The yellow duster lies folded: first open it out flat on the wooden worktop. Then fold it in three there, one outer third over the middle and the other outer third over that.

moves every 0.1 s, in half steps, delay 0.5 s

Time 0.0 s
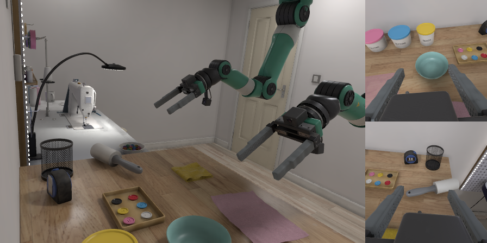C513 R487537450428554457448500586080e582518507 L539544364428554457448500586080e635518422

hold
B503497500
B511490500
B522481500
B534471500
B542464500
B548459500
B550457501
B549458501
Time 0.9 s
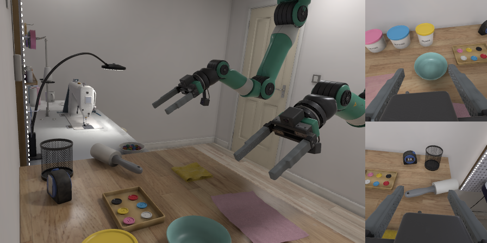C513 R482538451428554457449500586080e577518508 L534544365428554457449500586080e630518423

B544462500
B537468500
B528476500
B517486500
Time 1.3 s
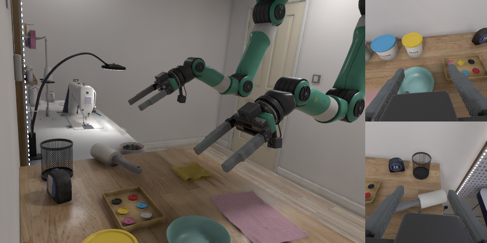C513 R458537454428554456448500586080e554518512 L510544369428554457448500586080e606518427

hold
hold
hold
hold
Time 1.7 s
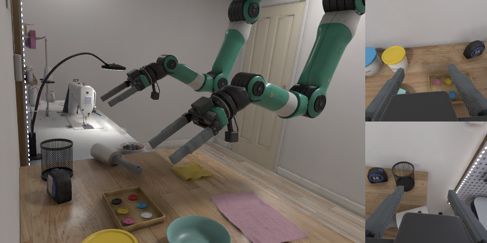C513 R437537458428554456448500586080e533518515 L489544373428554456448500586080e586518431

hold
R461458533493524522492 L516458448483478513492
R427408560485546545485 L532412399464458528485
R417346569475552573500 L538354376444450546500
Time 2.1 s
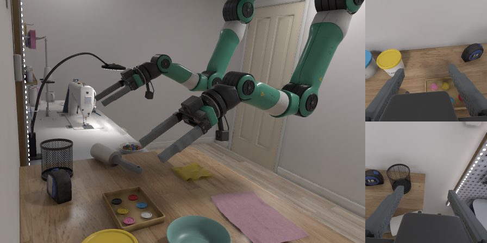C513 R436538458428554456448500586080e531518516 L487544373428554456448500586080e583518431

R434304554467544589483 L536318391432456555489
R476290512469518595500 L521306439428478556500
R518296466475494593500 L503312489426498550500
R560320420483470587493 L485332537430518541492
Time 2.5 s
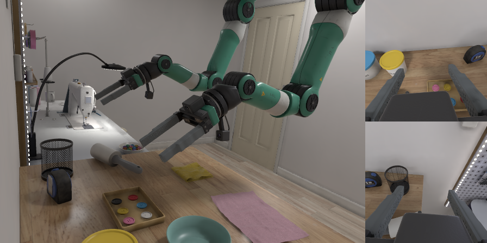C513 R431533462420546462457498590074e532518516 L489540367430547447441503581069e584518431

R600360375497446575500 L463364582432538526500
R624402348510432562492 L452398608439550512493
R621446361518436545500 L455438607450546499500
R602476391518448530500 L466468592461538494500
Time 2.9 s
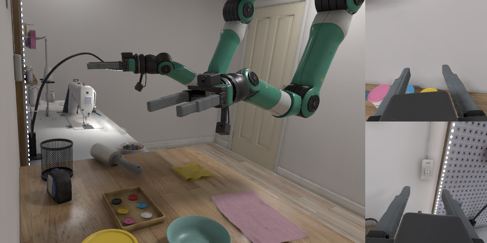C513 R424502467403498474474498597057e533518516 L493511353434503425426510566058e586519432

R584496418518460520500 L474488575471532491500
R576506428519464516500 L476496568475528490500
R580520426524462512493 L475510571477530483492
R593556414534456506500 L469544589477538469500
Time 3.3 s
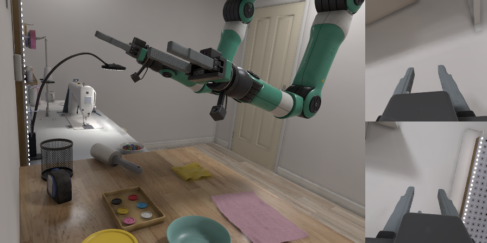C513 R438484449419467451453485587042e535519515 L488493365423474442437524574043e587519432

R609596403549450500492 L466584606477546452493
R615650408569452486500 L478642605484546430500
R609698428585458476493 L497694592490540407492
R597730467597468467500 L536728565497530393500
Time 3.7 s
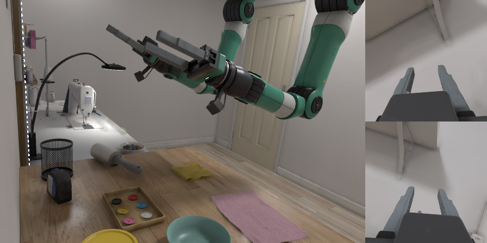C513 R453483434440464429436469570035e537519516 L483491378412469464454541578035e589520433

R586740506602478463500 L571742543501520386500
R583726542600484464500 L608726534502516388500
R588706568597484467500 L631702536503516392500
R608674581589474471500 L648666559505528401500
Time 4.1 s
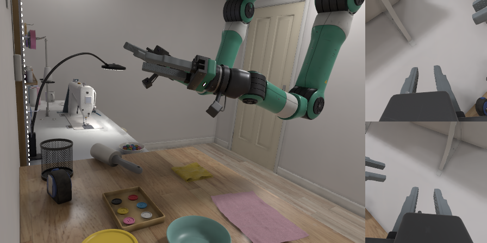C513 R471503419461493408420455538020e539520516 L479509395401497489489559580020e591520434

R630648588582462473500 L654632584510542413500
R647618596573450473500 L661598603515554422500
R649598606569446470500 L667572611521560429500
R634572604559448472500 L654546599521556439500
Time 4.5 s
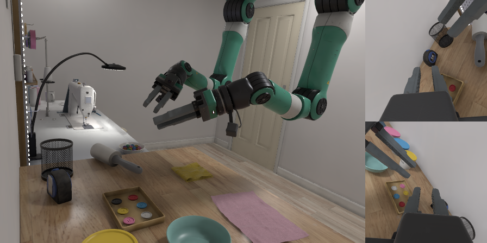C513 R483535420473542413409459508020e541520517 L490541401412548499528554579020e593521435

R613550595549454475500 L630526580520550451500
R577528567533466483500 L585510550514534467500
L546502527508520483500
R518504514
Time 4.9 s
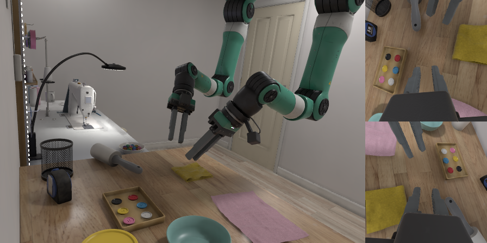C513 R506561437501581441407480470020e543521518 L518564416451585520569523569020e596521437

L503500503
hold
hold
hold
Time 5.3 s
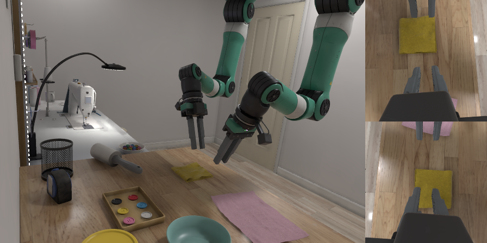C513 R521568449520591463414499449020e544521518 L535568426477591535585501553020e597522438

R511518479502500499500 L498502501
R522534457 L498504501
R531548442504500501500 L498506499498502499500
R531548442 L499508498
R526546450503500503500 L499508498
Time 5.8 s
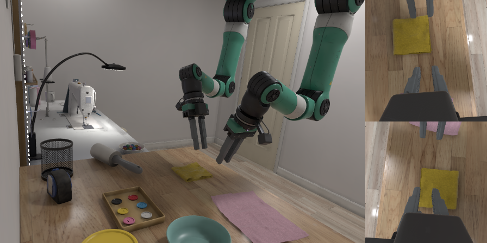C513 R522568449522591464414500448020e544521518 L535568426478591536585500552020e596522438

R522542457 L499508498
R517538469 L498508499498500499500
R511532479 L498506499
R507528488 L498506501
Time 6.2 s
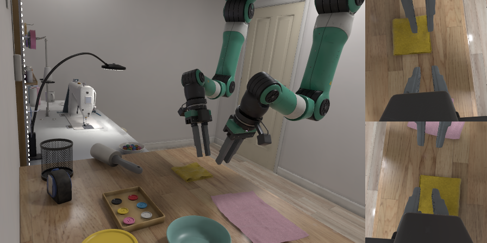C513 R525573443522591465414501448020e544520515 L535568426479591536586500552020e596521438

R503526495 L498506501
R501522498 L500508500
R500516500 L499508498498500499500
R500510500 L499506498
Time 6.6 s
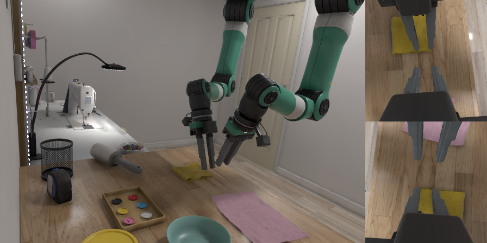C513 R529580436521592466414500448020e543519510 L535570426479591535586500551020e596521437

hold
hold
R500502500502500499490
R500502500502500499490
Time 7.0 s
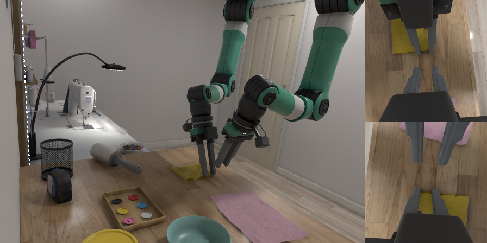C513 R529584436521592466414500448020e543519510 L535571426480592535586500551020e596521438

R500502500502500499490
hold
R501502502500500500503
R501502502500500500497
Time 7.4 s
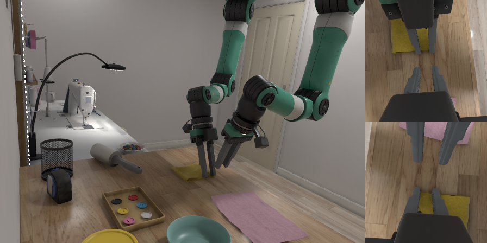C513 R529585436521592466414500448020e543519510 L535571426480592534586500551020e596521438

hold
hold
hold
R501502502500500500503
hold
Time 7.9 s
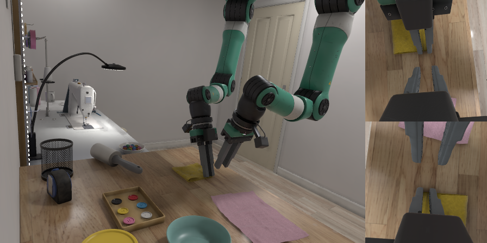C513 R529585435521592467414500448013e543519509 L535571426480592534586500551020e596521438

R501502502500500500495
hold
hold
hold
hold
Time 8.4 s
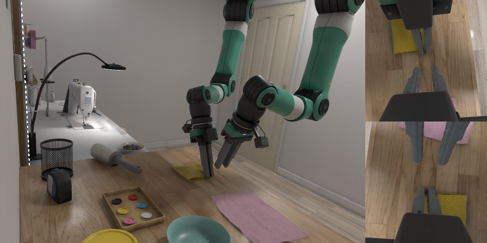C513 R529585435521592466414500448005e543519509 L535571426480592534586500551020e596521438

hold
hold
hold
R498492501 L499504504
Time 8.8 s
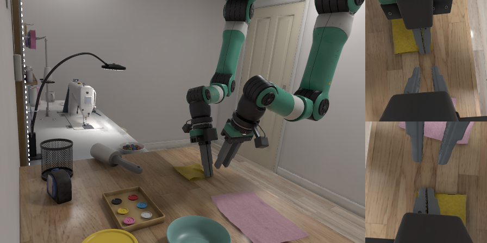C513 R529585435521592466415500448001e543519509 L535571426480592534586500551020e596521438

R492482502 L499508511
R486472504 L498510515
R480468503500502500500 L496510516
R476466504500506500500 L496512516
R471466508500512500500 L496512516
R463464510500520500500 L498512515
R460466512500524500500 L498510515
R469474508502520499500 L499508511
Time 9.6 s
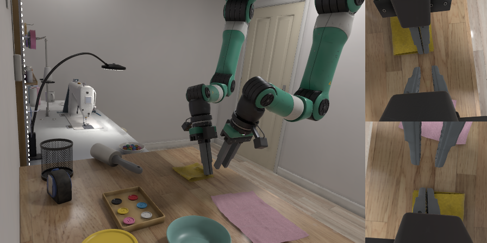C513 R528582436521592466414500448001e542519510 L534572427480592533586500551020e596522438

hold
hold
hold
hold
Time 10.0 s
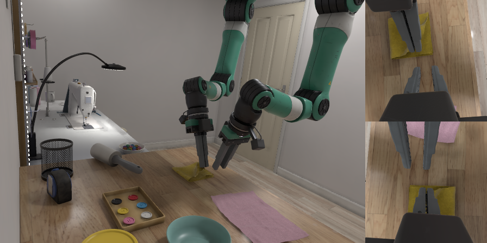C513 R524577437519592465412500453001e542519510 L534574429480592533586500551020e597522439

L488510518
L478520533
L468528545
L470528545
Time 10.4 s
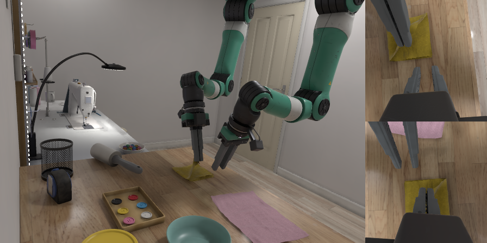C513 R520574438516592464408501461001e541519511 L534575431480592534586500551020e598522439

L478526535
L486526524
L491524515
L496524507
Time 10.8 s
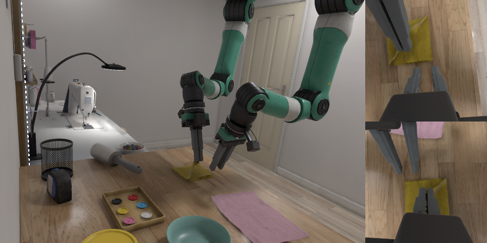C513 R520574438516592465408501461001e541519511 L531577435480592533586500551020e597522440

L499520502
L500516500
L500510500
hold
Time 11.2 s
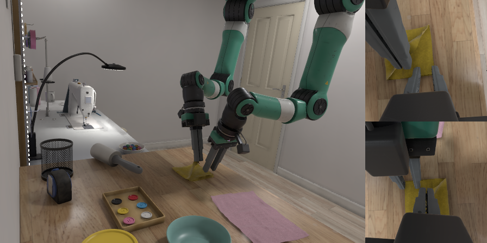C513 R520574438516592464408501461001e541519510 L528582440480592533586500551020e596522440

L500502500
L500502500500500500490
L500502500500500500490
L500502500500500500490
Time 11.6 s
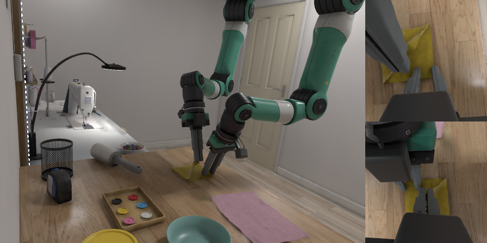C513 R520574438516592464408501461001e541519511 L528585440480592534586500551020e596522440

L500502500500500500504
hold
hold
L500502500500500500493
L500502500500500500493
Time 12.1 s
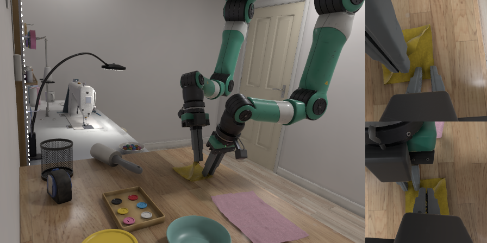C513 R520574438516592464408501461001e541519511 L528585440480592534586500551010e596522440

L500502500500500500493
hold
L502502501500500500505
hold
L502502501500500500495
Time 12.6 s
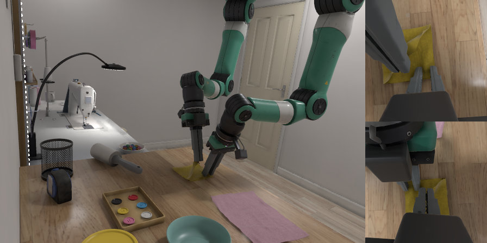C513 R520574438516592464408501461001e541519511 L528585440480592534586500551013e596522440

hold
hold
hold
hold
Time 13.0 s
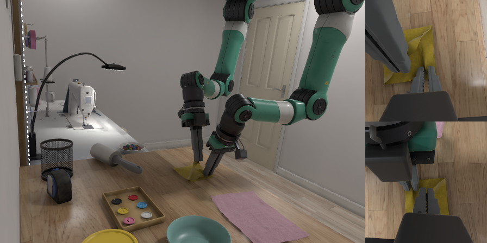C513 R520574438516592464408501461001e541519511 L528585440480592534586500551007e596522440

hold
R480472520495504505500 L496454491499500504500
R460446535492508508500 L491408480499500511500
R440424549489512513500 L482372470498500515500
R432420549489514513500 L474366465498500517500
R430422541489516513500 L468374463498500517500
R428424533489516513500 L463386462496500517500
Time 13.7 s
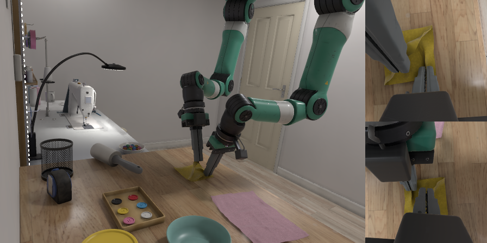C513 R520574438516592464408501461001e541519511 L528585440479592534586500551002e596522440

R427426523489518513500 L456398458496500517500
R425428515491518515500 L449408455496502517500
R421430508491518513500 L440416452498502517500
R418434501491518513500 L433422449498502517500
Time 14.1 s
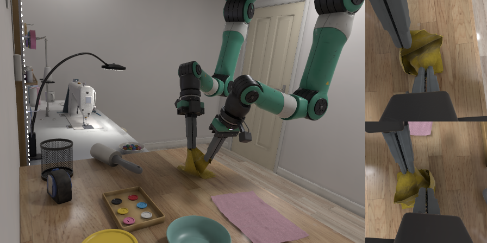C513 R511562445508591458406492466001e542520516 L525566435472590532585508551002e594521439

R412436494488520511500 L424428445498502517500
R410438486488520511500 L418436441496502517500
R406440479487520512500 L409444435496502517500
R409444474486518510500 L409456437496500516500
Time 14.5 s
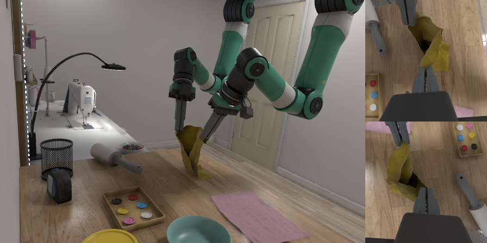C513 R501552448498588453404485475001e540520516 L519551430465588531584516551002e589520435

R432460478 L432470452497500511500
R462478487 L460484473
R487492497499502502500
hold
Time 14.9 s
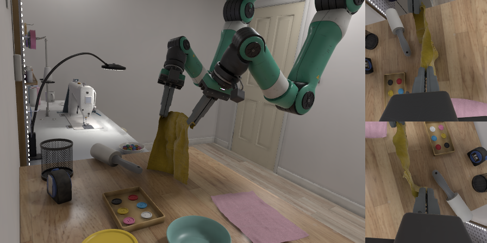C513 R485540448486584448404477488001e532517512 L506538420456585531583525549002e576514426

hold
hold
hold
hold
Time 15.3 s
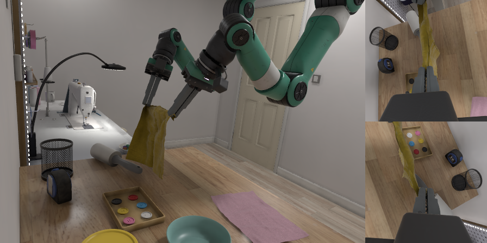C513 R475534444480581445404473495001e527515509 L495534413452582530582530549002e570511422

hold
hold
hold
hold
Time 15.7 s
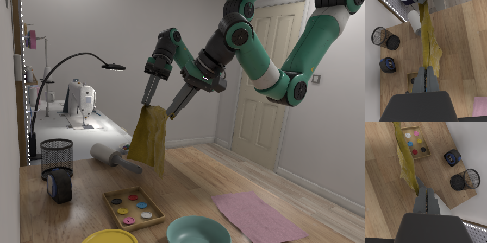C513 R475534445479581445404472495001e527515509 L495533413451582529582531549002e570510421

R515518509 L517518510
R532536519499500502500 L532536521499500502500
R549554529497498503500 L547554531497500505500
R556562533495496505500 L554562533496500507500
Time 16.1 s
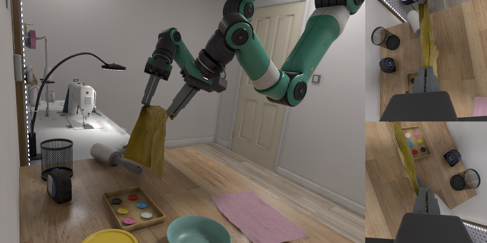C513 R475534445479581445404472495001e527515509 L495533413451582529582531549002e570510421

R561570536496494507500 L559570536494498508500
R566576539496494509500 L564578539492498508500
R571586543497492511500 L571586543488498509500
R574590545497492513500 L574590545486496510500
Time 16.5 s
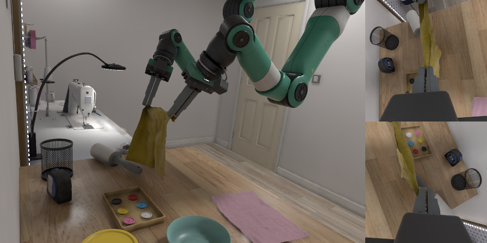C513 R477537446479581445404472495001e532518513 L498537414451582529581531549002e575514425

R576592546496492516500 L574592545484496510500
R574588545496494516500 L574590545482496511500
R571584543496494517500 L571586543483496513500
R569580542495492520500 L569580542483498515500
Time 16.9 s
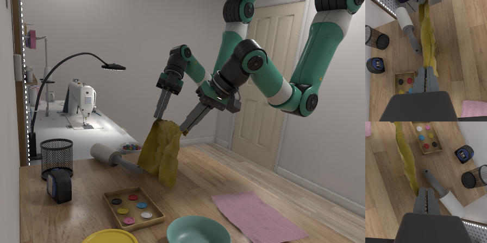C513 R486546451478579443405469493001e542521521 L506546419448581527580536548002e585519431

R566576541495492522500 L566576539486498516500
R564570541495492522500 L563570537486498516500
R560562538495492520500 L560564534486496516500
R555554535494492518500 L556556533486496516500
